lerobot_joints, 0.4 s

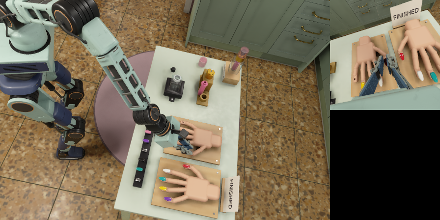R joints 45 54 -1 84 -105 -19 -94, 597 -473 60, 61 -21 -76, -34 -94 -1, 12. Torso joints 403. Camera 319 -789 1021, 20 45 -87, 98 -16 13
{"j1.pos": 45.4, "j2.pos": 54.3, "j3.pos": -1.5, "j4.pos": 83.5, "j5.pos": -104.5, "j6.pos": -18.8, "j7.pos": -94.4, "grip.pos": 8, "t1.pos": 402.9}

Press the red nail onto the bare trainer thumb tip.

{"j1.pos": 44.5, "j2.pos": 56.2, "j3.pos": -2.0, "j4.pos": 81.2, "j5.pos": -104.8, "j6.pos": -18.6, "j7.pos": -93.3, "grip.pos": 0, "t1.pos": 402.9}
